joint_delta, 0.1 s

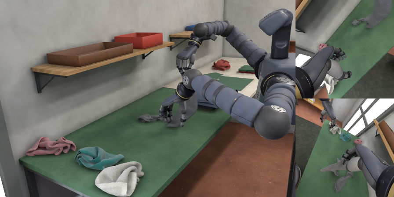R joints 132 36 -102 110 113 -57 22, 452 -27 312, 0 0 -100, 62 79 0, 0, tips 15 50 120, 23 57 125, 4 57 125, -13 52 121, -28 53 109. L joints 100 80 -85 121 96 -66 7, 459 289 193, 0 0 -100, -82 58 0, 52, tips 15 -13 124, 21 -80 125, 4 -80 125, -13 -81 122, -27 -83 109. Torso joints 605. Base. Camera 271 1321 647, 27 -91 -32, -96 -26 -5

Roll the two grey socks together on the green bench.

R551490488522478481620500t506529480i496477489m501487494r500500500l500500500 L500501500500500500500501t500500500i500500500m500501500r500500500l500500500
